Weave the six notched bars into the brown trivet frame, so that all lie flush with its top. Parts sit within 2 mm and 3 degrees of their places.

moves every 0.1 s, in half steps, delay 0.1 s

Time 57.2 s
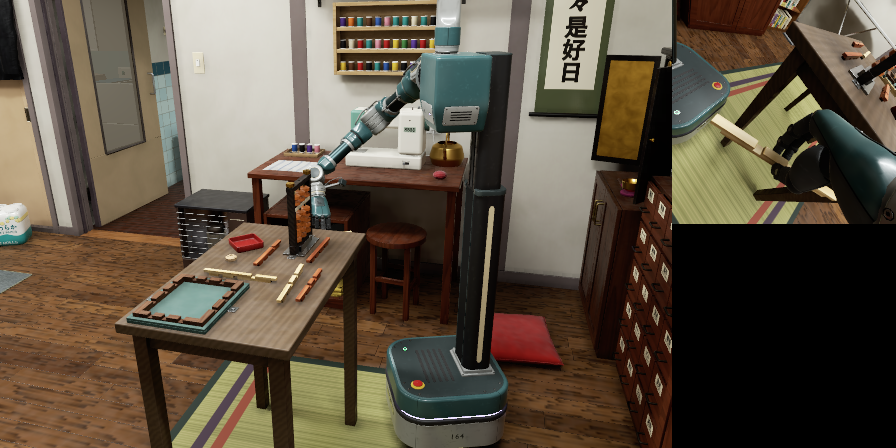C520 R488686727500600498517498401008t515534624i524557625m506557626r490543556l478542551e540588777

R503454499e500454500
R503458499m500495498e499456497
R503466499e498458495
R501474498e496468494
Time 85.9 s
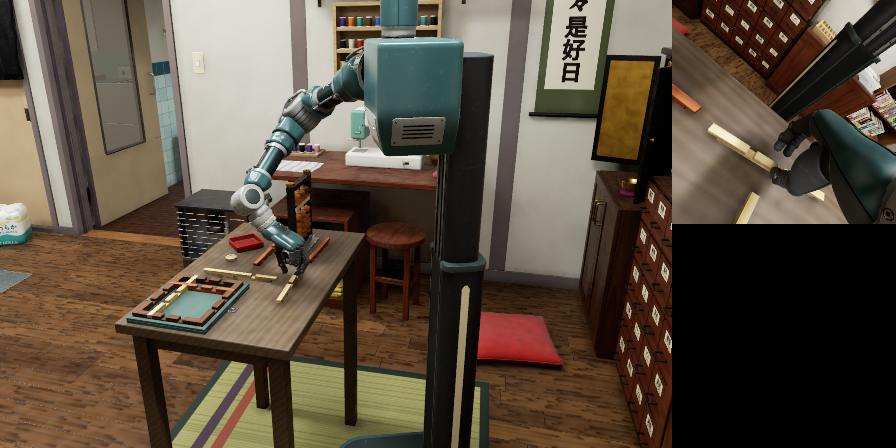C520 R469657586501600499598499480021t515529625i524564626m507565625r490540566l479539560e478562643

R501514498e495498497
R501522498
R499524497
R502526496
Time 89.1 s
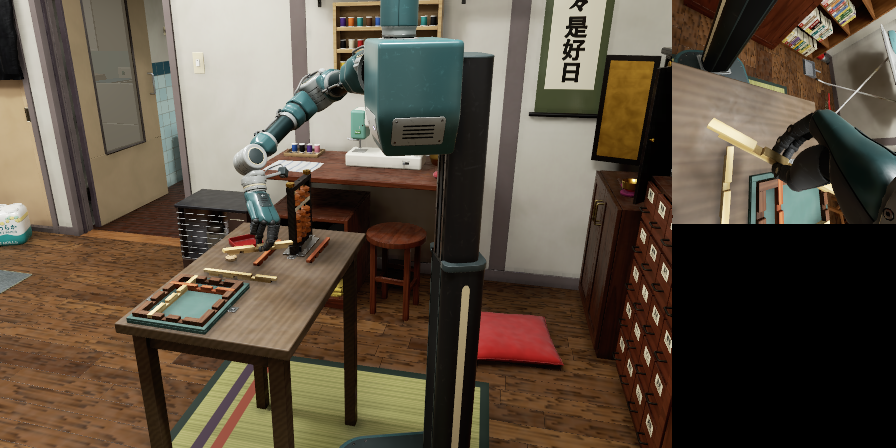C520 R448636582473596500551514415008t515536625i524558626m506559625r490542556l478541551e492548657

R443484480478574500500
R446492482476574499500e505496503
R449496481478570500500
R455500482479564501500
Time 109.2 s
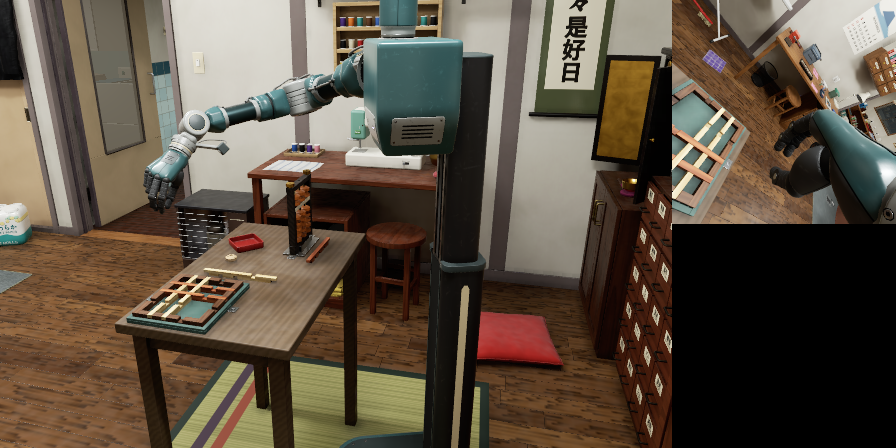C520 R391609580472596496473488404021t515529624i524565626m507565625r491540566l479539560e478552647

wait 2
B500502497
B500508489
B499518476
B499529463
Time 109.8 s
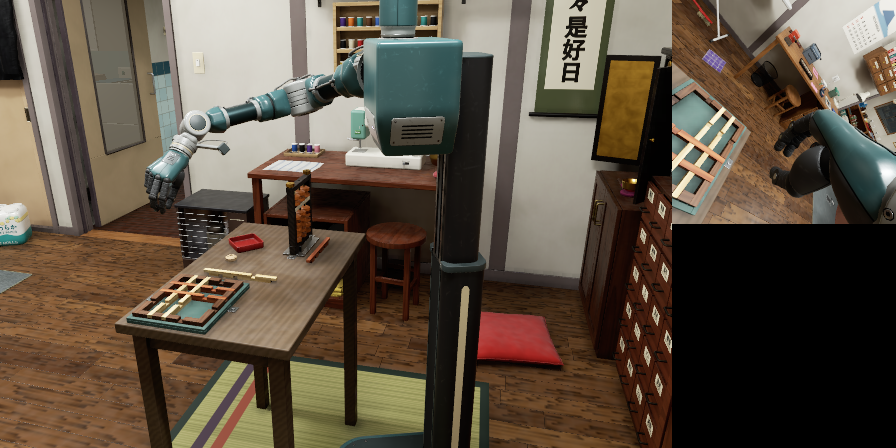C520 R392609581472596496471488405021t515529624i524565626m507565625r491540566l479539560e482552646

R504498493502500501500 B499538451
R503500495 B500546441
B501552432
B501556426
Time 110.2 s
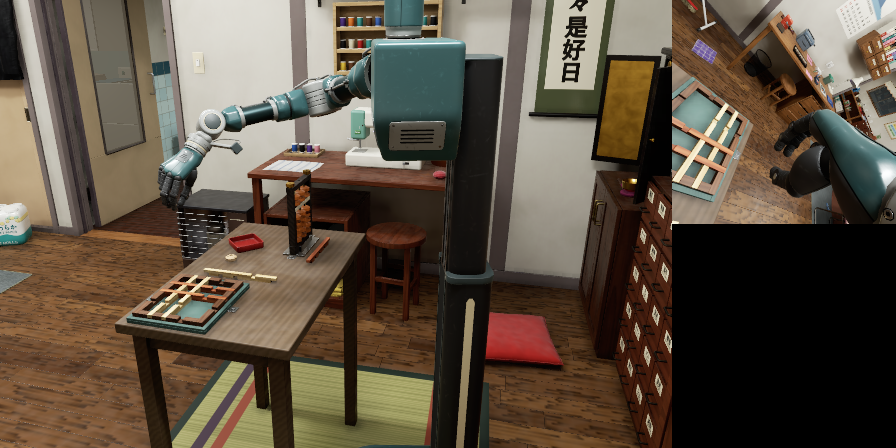C520 R401609587472596501458488410021t515529624i524565626m507565625r491540566l479539560e500552637

B501559421
B501561419
B502561419
B502559422
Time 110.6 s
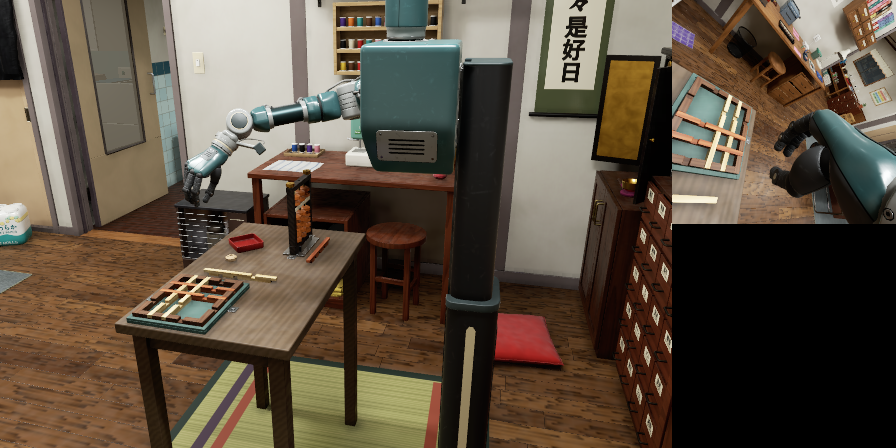C520 R415609594473596507438488422021t515529624i524565626m507565625r491540566l479539560e524552620

B501556427
B501551433
B500544441
B500537451
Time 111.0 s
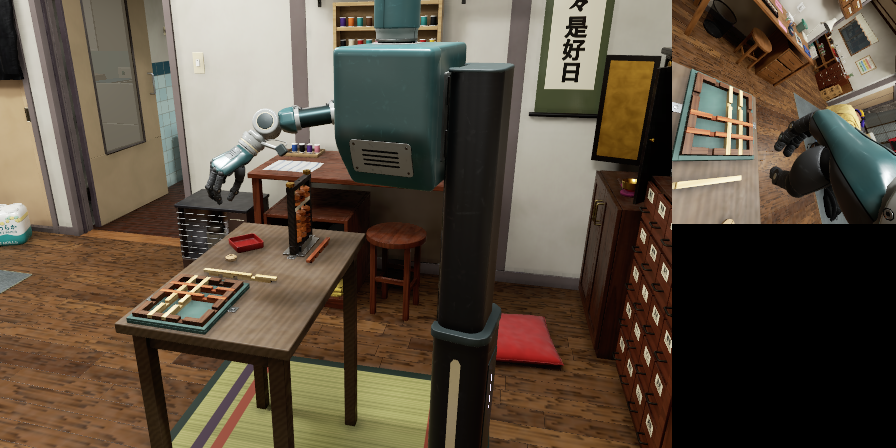C520 R429609596475596513424488436021t515529624i524565626m507565625r491540566l479539560e540552601

B499528463
B500518476
B500508488
hold
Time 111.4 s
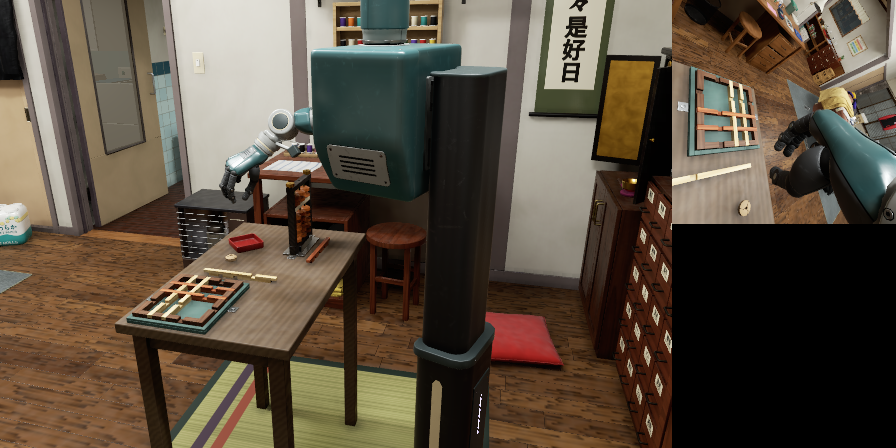C520 R436609597476596515418488444021t515529624i524565626m507565625r491540566l479539560e546552593

hold
hold
hold
hold
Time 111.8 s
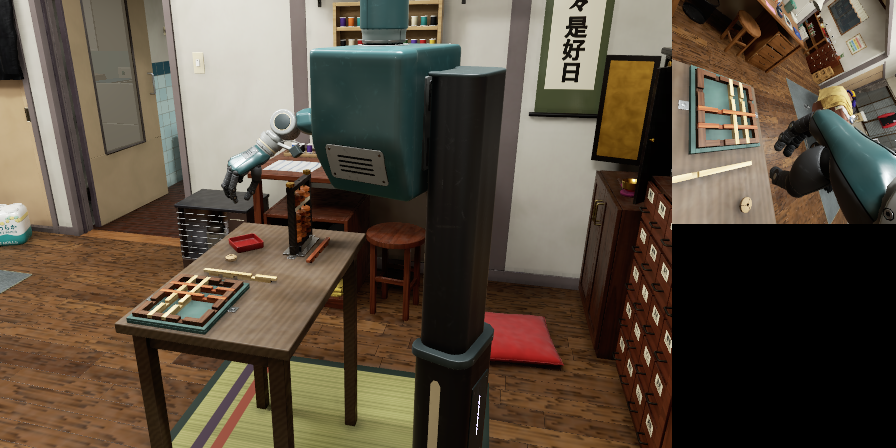C520 R436609598476596515418488444021t515529624i524565626m507565625r491540566l479539560e546552593

hold
hold
hold
R502502496
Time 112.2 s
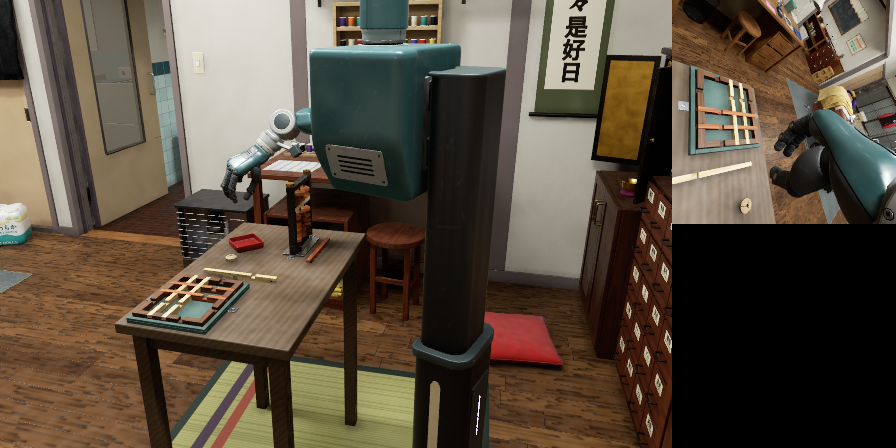C520 R436609598476596515418488444021t515529624i524565626m507565625r491540566l479539560e546552593

R500510496e500510500
R500522496e500522500
R499536497e500536500
R501546498e500544500
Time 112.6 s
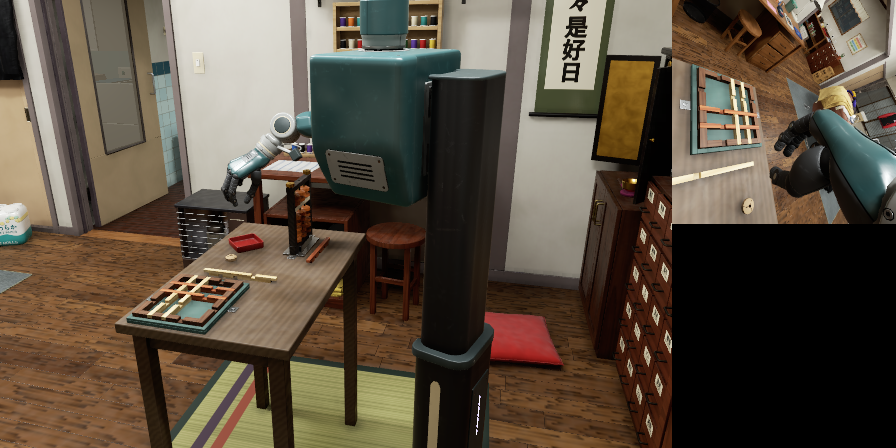C520 R436613597476596515418488444021t515529624i524565626m507565625r491540566l479539560e546556593

R501556498e498550499
R502556496e498550499
R500548496e498546499
R500540496e500542500
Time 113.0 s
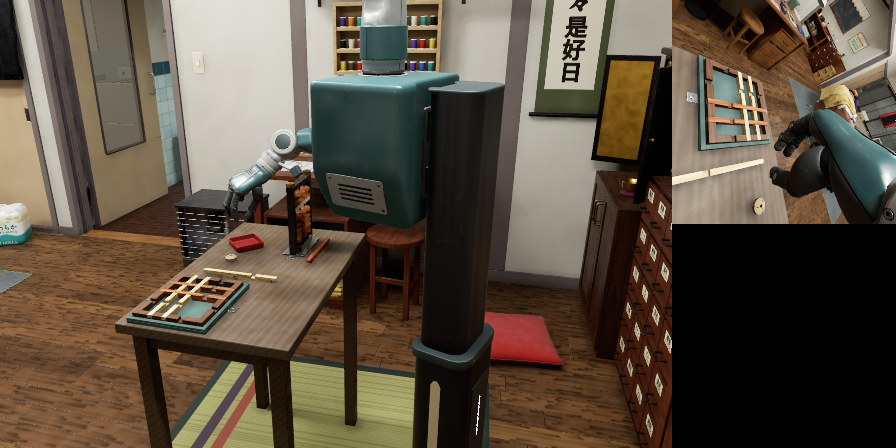C520 R436624597476596515418488444021t515529624i524565626m507565625r491540566l479539560e545567593

R499540497e500540500
R501542498e500542500
R501544498e500542500
R502544496e500542500
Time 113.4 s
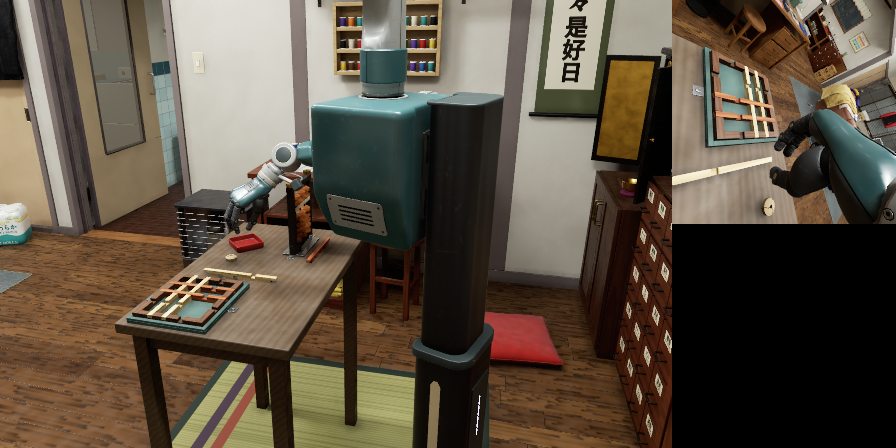C520 R436633597476596515418488444021t515529624i524565626m507565625r491540566l479539560e545575593

R502542496e500542500
R501538498e500542500
R499540497e500540500
R499540497e500540500
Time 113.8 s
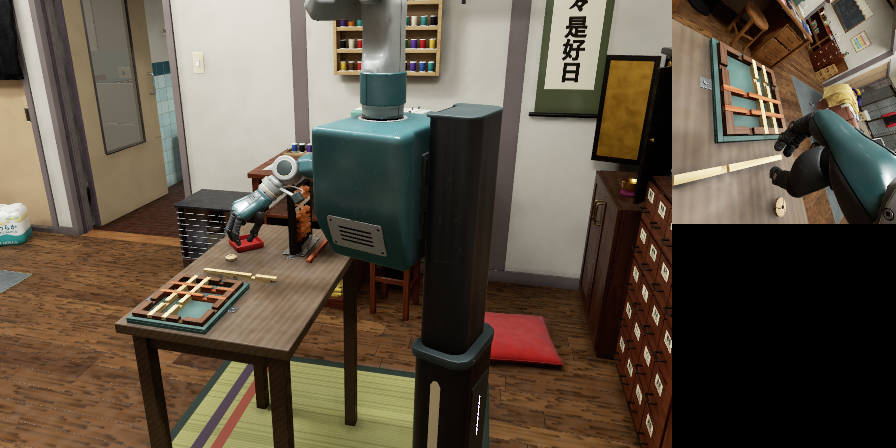C520 R436641597476596515418488444021t515529624i524565626m507565625r491540566l479539560e545584593

R500540496e500540500
R502536496e502538501
R502526496e501532503
hold
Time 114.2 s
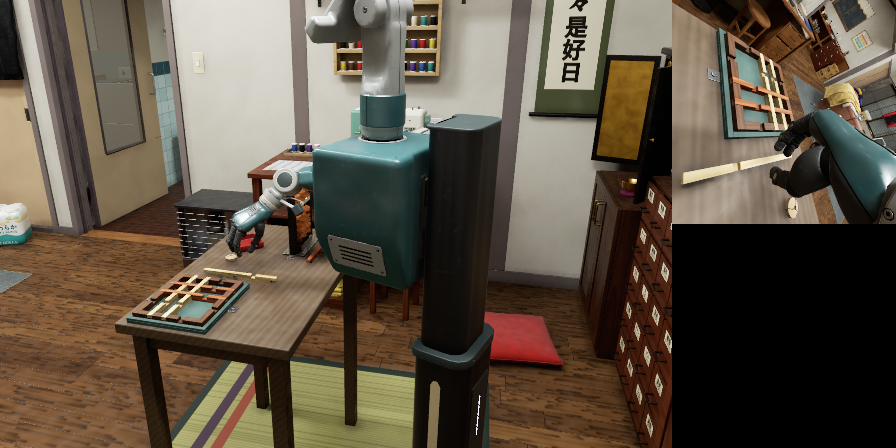C520 R436649597476596515418488444021t515529624i524565626m507565625r491540566l479539560e546591593

hold
hold
hold
hold
R497500492497490496500
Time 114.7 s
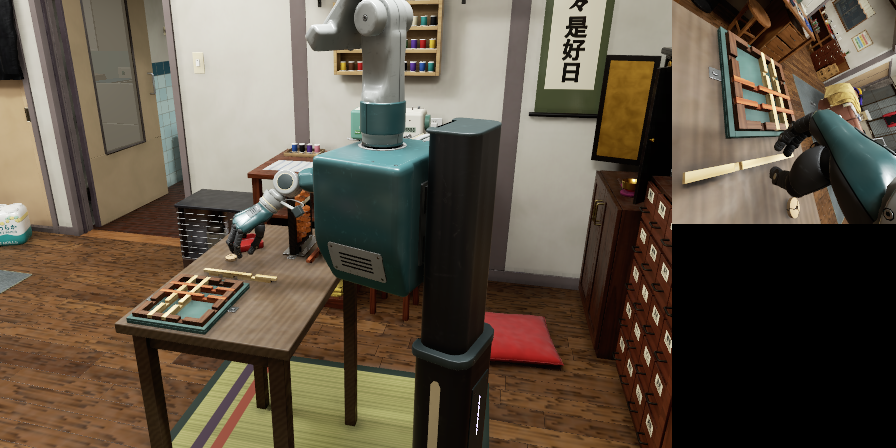C520 R436649597476596515418488444021t515529624i524565626m507565625r491540566l479539560e546592593

R496498487496476491500
R493498478494458481500
R493500474492444476500
R490506484494434472500
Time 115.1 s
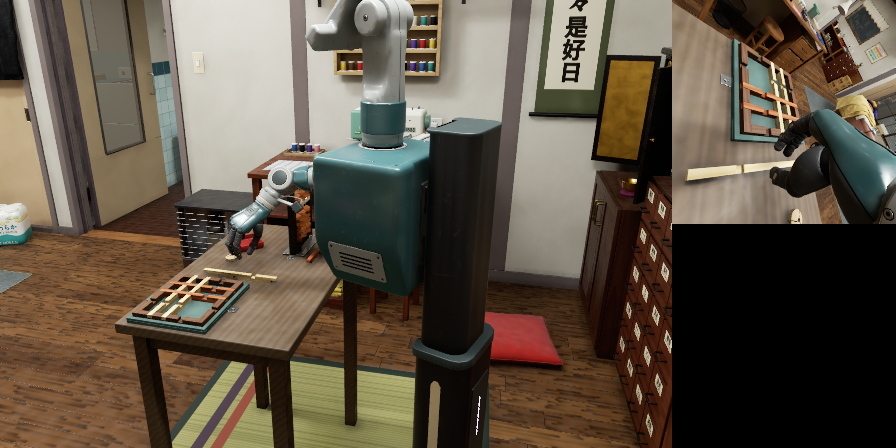C520 R436648594483598507431493428021t515529624i524565626m507565625r491540566l479539560e535593593

R493516501496434473500
R492522516498446479500
R494526524499460484500
R498526517500478491500
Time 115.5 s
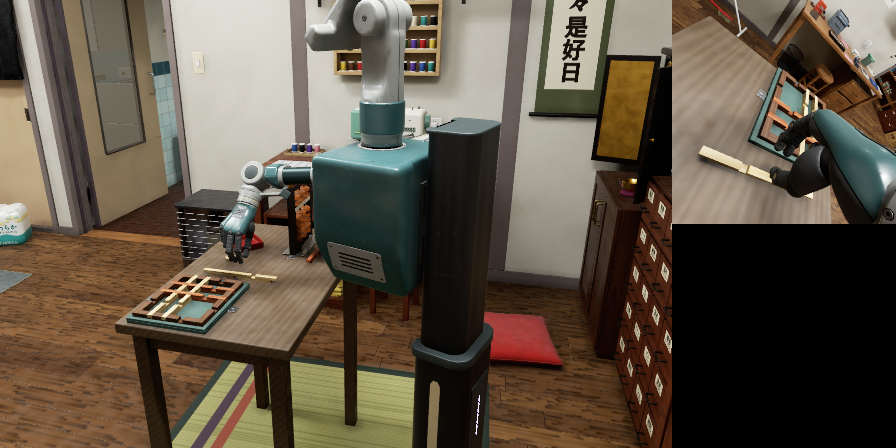C520 R434652595497600500465499406021t515529624i524565626m507565625r491540566l479539560e512593588

R499524506
R503518499
R503512499
hold
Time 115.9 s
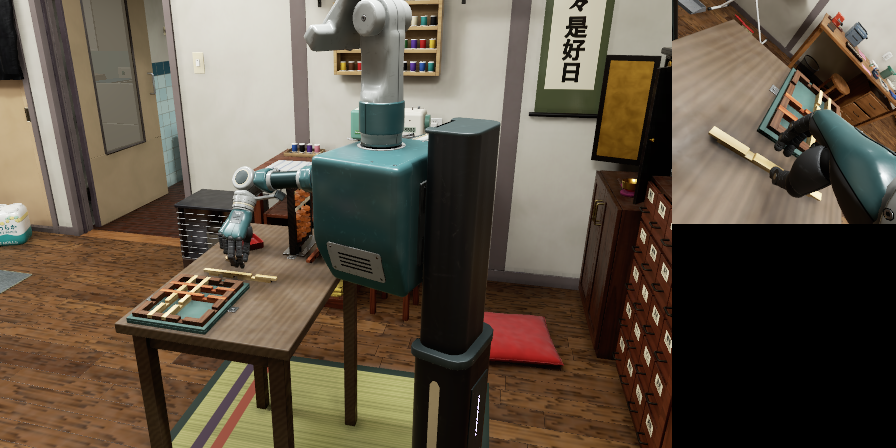C520 R434656597499600499471499404021t515529624i524565626m507565625r491540566l479539560e509594586

hold
R500502496
hold
hold
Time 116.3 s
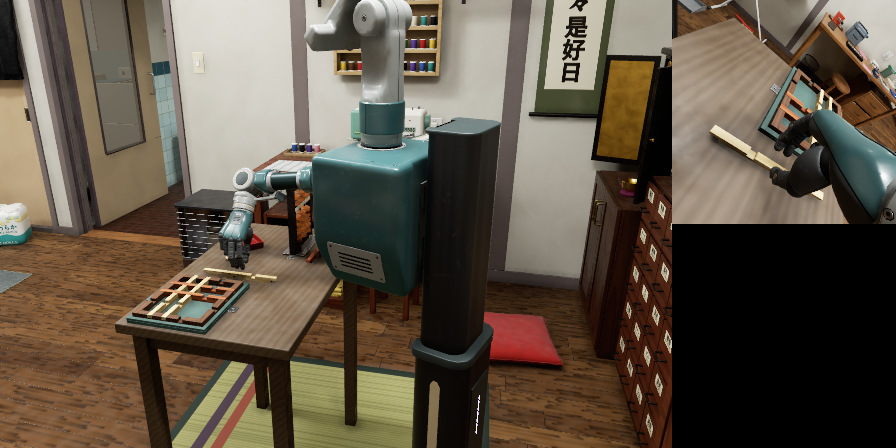C520 R434657597500600499471499404021t515529624i524565626m507565625r491540566l479539560e508594586

R502506496
R500516496
R500524496499498497500
R500528496
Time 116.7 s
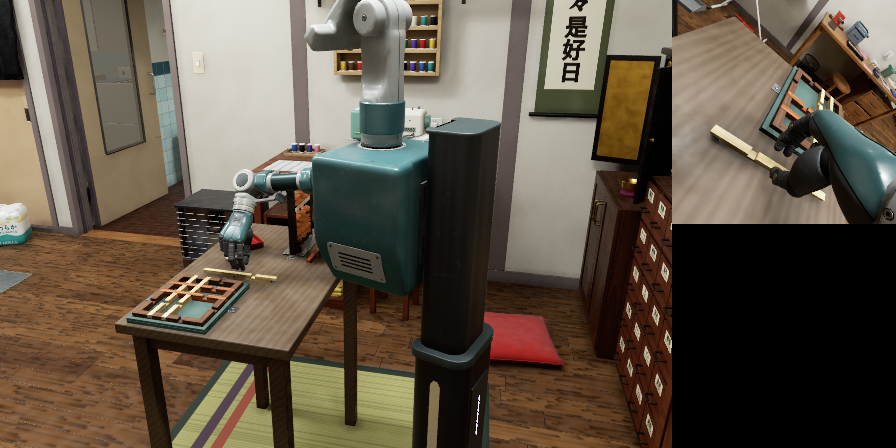C520 R434659597500600499471499404021t515529624i524565626m507565625r491540566l479539560e507595585

R502528496500500500500
R502526496t500502500i500496500m500498500
R502518496t500504500i500494500m500495500
R499512497i500494499
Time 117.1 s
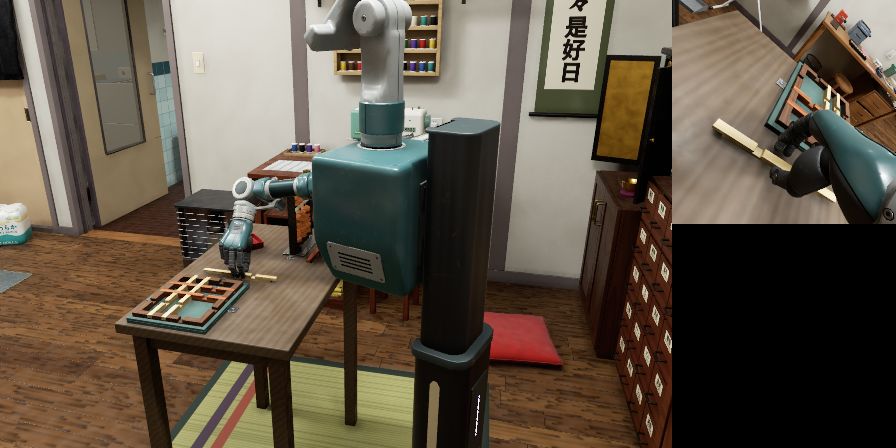C520 R434664597500600499472499404018t515530624i524563626m507564625r491540566l479539560e505597583

R501506498t500504500i500494499m500495500
Rt500503500i500495500m500495500
Rt500499500i500501500m500495500
Rm500498500
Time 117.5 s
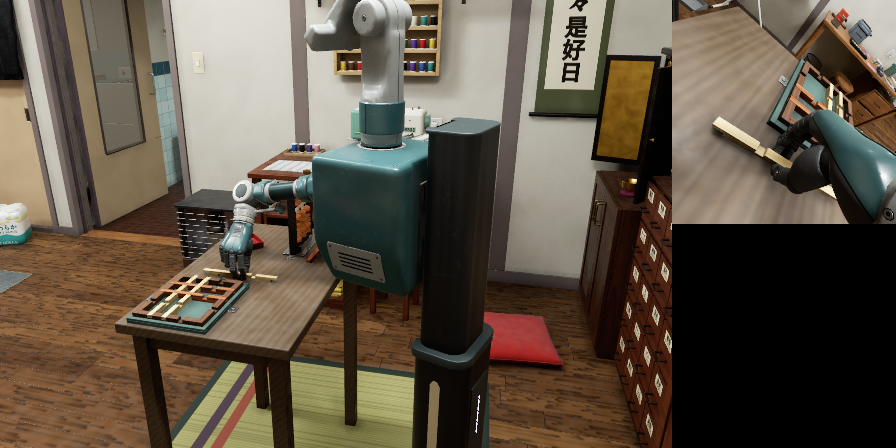C520 R434665597500600499472499404010t515533625i524557626m507558625r491540566l479539560e505598583

R501494498t500505499i499497499m500499499l500501499e495488502
R501486498t501511497i499494499m499498498r500500497l500500498
R502466496l501500497
R503454495m500496499r500500497l501500497
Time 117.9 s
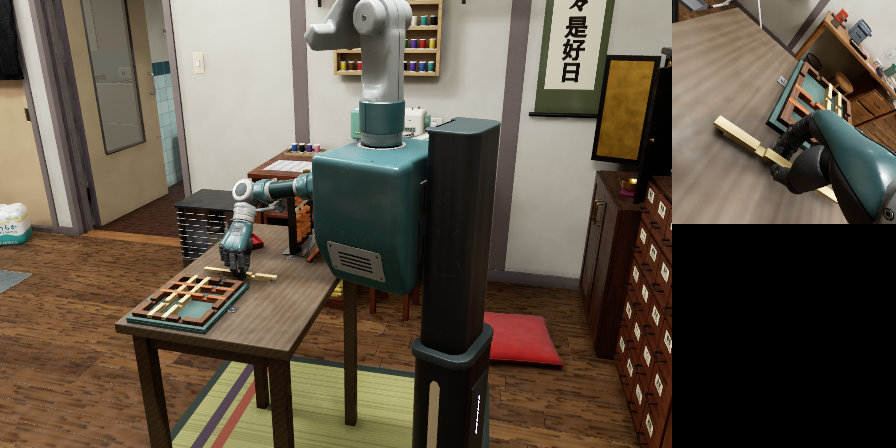C520 R434663597500600499472499404008t515534624i524557626m506557625r491540564l479539558e506596584

R502450496r499500497
R499462497m500496498l500500497
R499480497r500500497
hold
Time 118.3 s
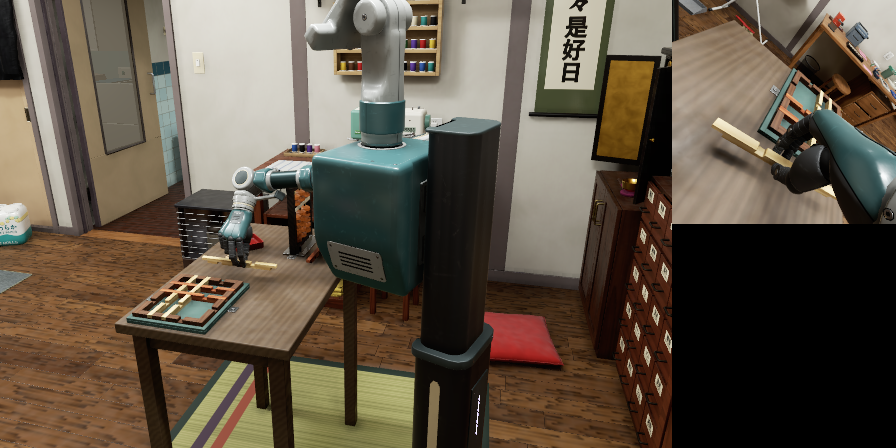C520 R434654597500600499472499404008t515534624i524557626m507557625r490540561l479539555e508593586

R502498496t501508498r500501497l500501498
hold
R502500496
R500500496i499495498r500501499l500501499
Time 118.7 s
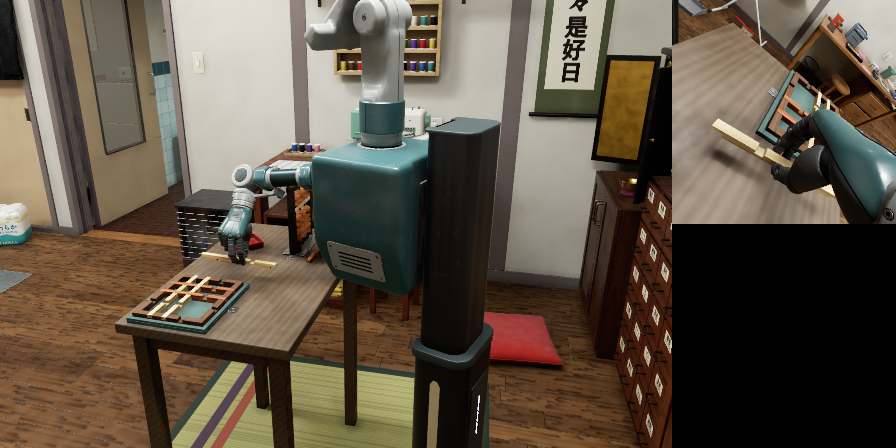C520 R434654597500600499472499404008t515534624i524557626m506557625r490541558l479540553e509593586

R495492488503506504500
R490482479506514510500
R490466468512524520500m500497499r499501499l500501499
R488456458516534531500
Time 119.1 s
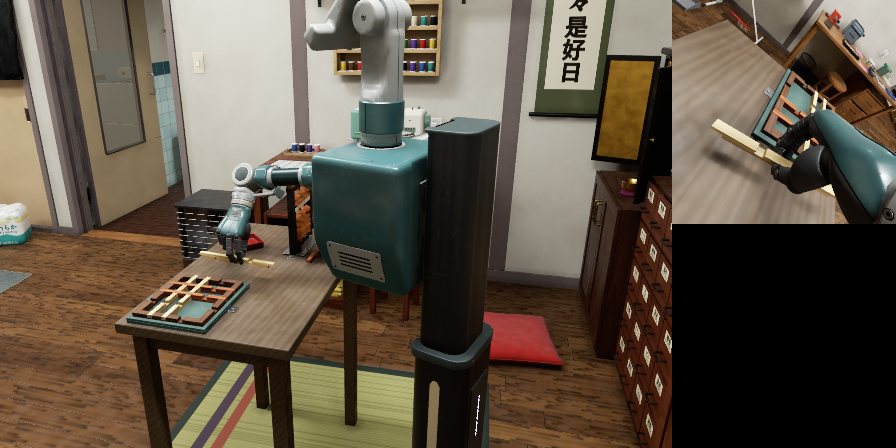C520 R432651594496600502465501406008t515534624i524556625m506557625r490542557l478541552e517593589

R484450452516544539500e605490527
R483452446511552544500
R478464442500558540500
R474484437488562532500
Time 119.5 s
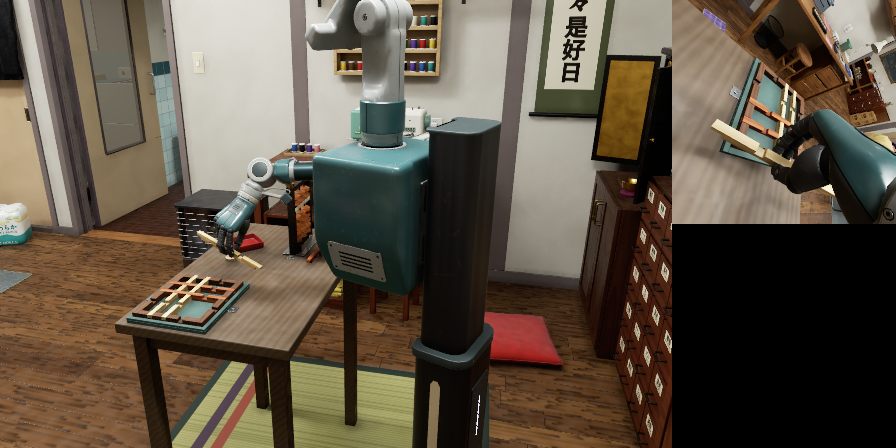C520 R428641585473595517437496422008t515534624i524556625m507557625r489542556l478542551e537591593

R469506437477562524500e526528493
R470518435470560519500e511564479
R471528438468560510500e492586467
R471534442467562499500e475586460
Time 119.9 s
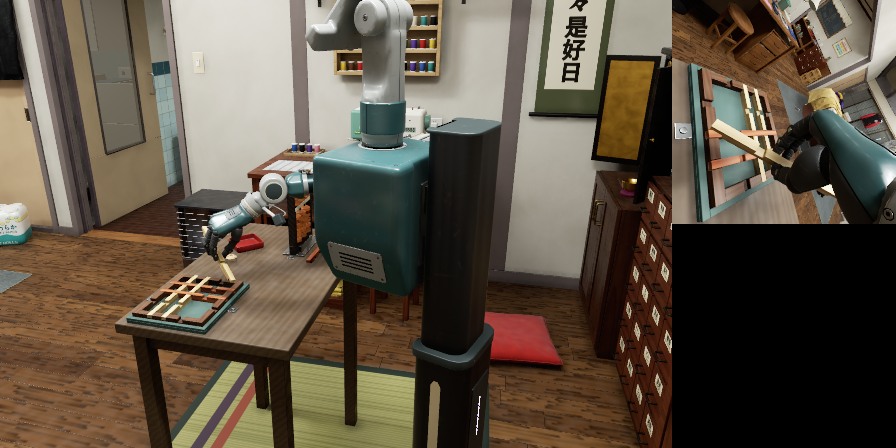C520 R422642573466593515413475458008t515534624i524556625m507557625r489542556l478542551e539602589

R468536448467560485500
R466534451467558472500
R468528457471554465500
R472522459477552466500
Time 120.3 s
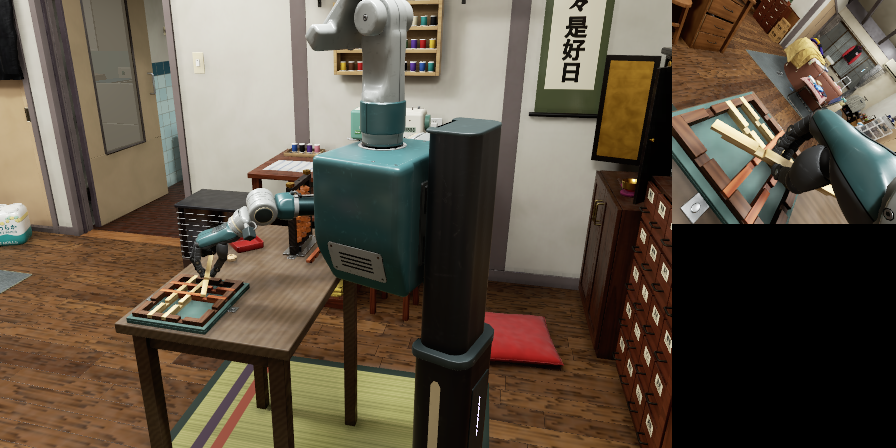C520 R416650562483599503401483503008t515534624i524556625m507557625r489542556l478542551e526614581

R481518468485540477500
R489520477491526487500
R497520487496514494500
R499520493
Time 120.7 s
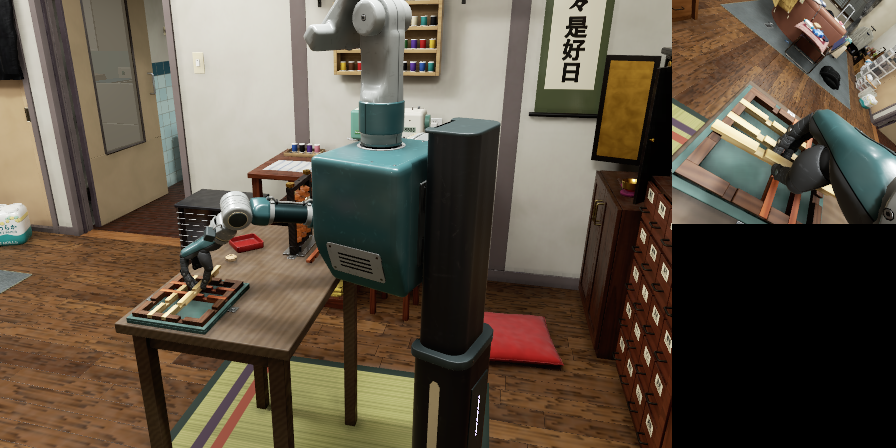C520 R413653556498600495404500529008t515534624i524556625m507557625r489542556l478542551e516618576

R500518496
R501512498
R501506498
hold
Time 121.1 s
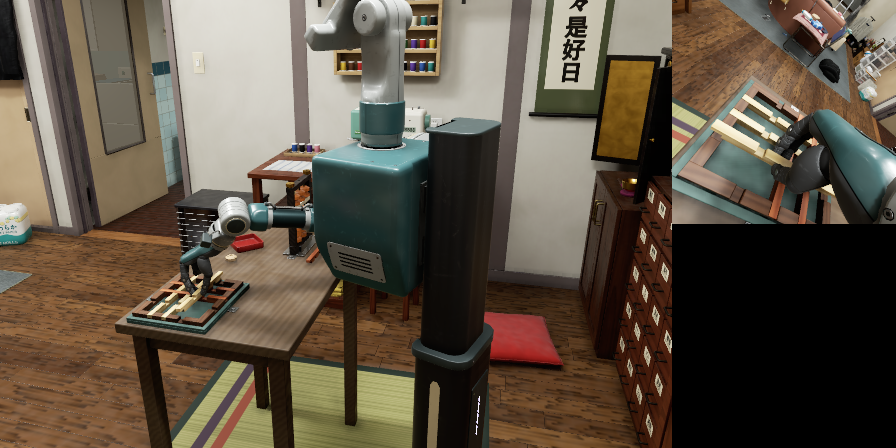C520 R413656556499600495405500530008t515534624i524556625m507557625r489542556l478542551e517618576

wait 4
R500500500
hold
hold
hold
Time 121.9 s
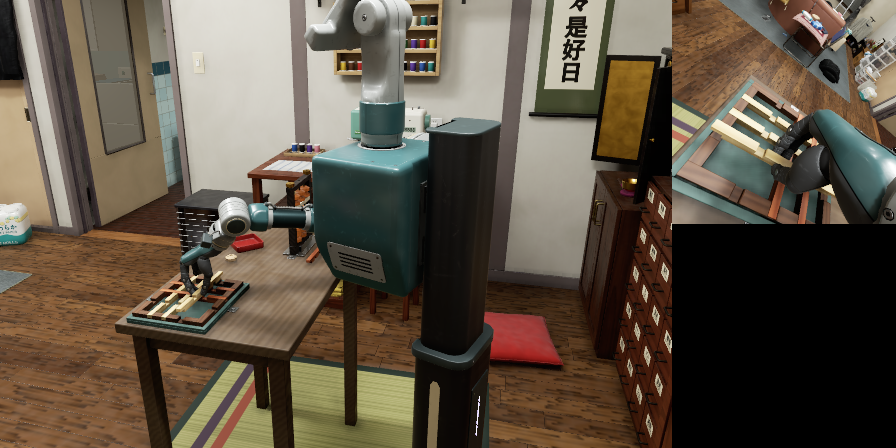C520 R413656556499600495404500530008t515534624i524556625m507557625r489542556l478542551e517618576

R501502498502500501500
R503506499504502502500
R504510497505504503500
R504514497505504503500t503508498i499495498
R502514496
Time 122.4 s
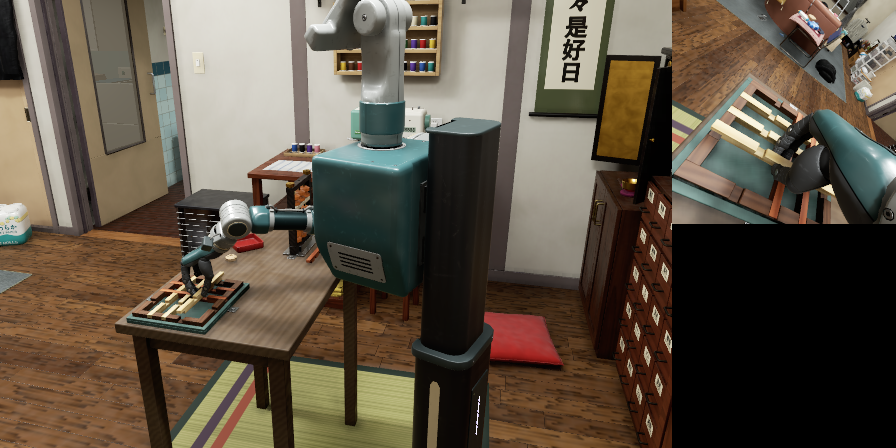C520 R413658557497600498405498532008t515534624i524556625m507557625r489542556l478542551e518620575

R501514498503502499500
R501514498
R501516498
R501512498
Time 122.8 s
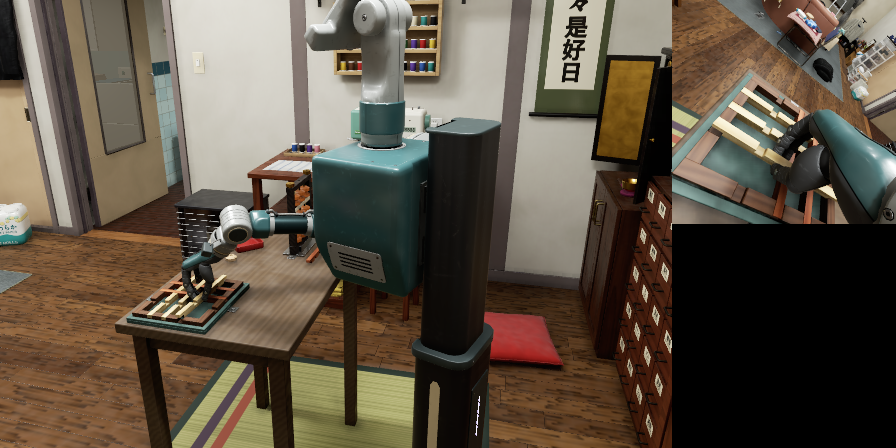C520 R414661557497600499405498532008t516534624i524557625m507557625r489542556l478542551e518621574

R501508498
hold
hold
Rt500508498
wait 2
R501502498
R501500498
R501498498500498500500
R501496498500494500500
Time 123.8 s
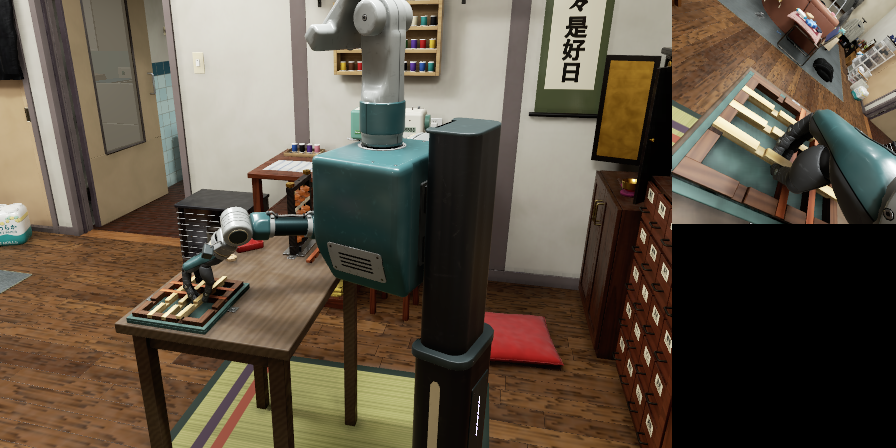C520 R414661557497600499405498532008t516534624i524556625m507557625r489542556l478542551e518621574

R499494497502494501500
R499496497502494501500
hold
R501500498
